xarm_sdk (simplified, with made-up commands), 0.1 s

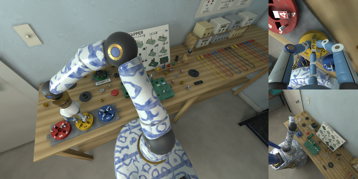R 344 327 62, -7 1 -100, 30 -95 -3, 24, tips 0 -12 147, 13 8 146, -28 16 146. Base. Head -22 55. Camera 7 124 676, 53 -21 -82, -37 -93 0
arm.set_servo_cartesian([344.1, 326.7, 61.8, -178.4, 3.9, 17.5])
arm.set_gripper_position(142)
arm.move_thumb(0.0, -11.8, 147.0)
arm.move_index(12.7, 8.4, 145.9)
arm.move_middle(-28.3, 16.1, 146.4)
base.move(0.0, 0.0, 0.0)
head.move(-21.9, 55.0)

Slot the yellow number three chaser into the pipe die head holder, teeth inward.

arm.set_servo_cartesian([344.0, 326.4, 60.1, -178.4, 3.9, 17.5])
arm.set_gripper_position(53)
arm.move_thumb(0.0, -7.8, 145.4)
arm.move_index(8.0, 3.4, 142.9)
arm.move_middle(-28.9, 16.3, 146.4)
base.move(0.0, -0.1, 0.0)
